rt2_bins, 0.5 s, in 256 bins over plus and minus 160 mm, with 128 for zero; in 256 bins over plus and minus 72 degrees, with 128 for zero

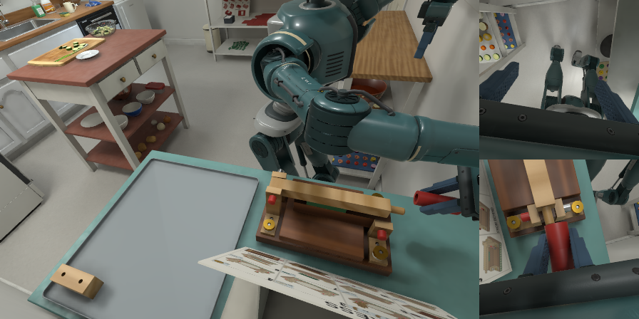R 457 -327 178, -49 6 -87, -27 94 22, 29. L 313 163 286, 0 0 -100, 0 -100 0, 110. Base. Camera 366 -759 613, -49 51 -70, 78 62 -10

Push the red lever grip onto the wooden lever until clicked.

0 128 127 93 126 127 131 254 128 128 128 128 128 128 0 128 128 128
